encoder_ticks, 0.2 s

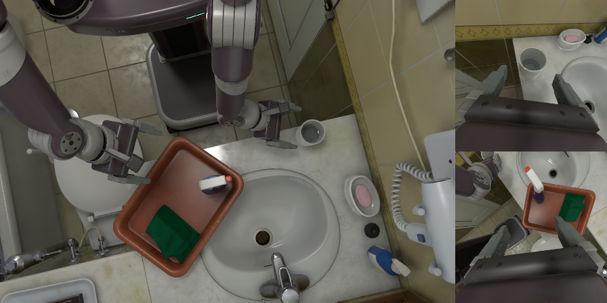R joints -1 5 35 103 45 34 80, 433 -96 332, 18 40 -90, 90 -44 -2, 94. L joints -16 31 84 51 98 -52 162, 422 264 117, 27 73 -63, 94 -34 0, 94. Torso joints 850. Camera 521 62 1078, -8 1 -100, 23 97 -1
2039,2103,2446,3225,2562,2432,2957,94,1864,2397,3004,2624,3161,1461,3886,94,850

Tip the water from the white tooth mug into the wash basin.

2039,2104,2446,3224,2562,2432,2957,94,1866,2402,3003,2621,3159,1462,3885,94,850
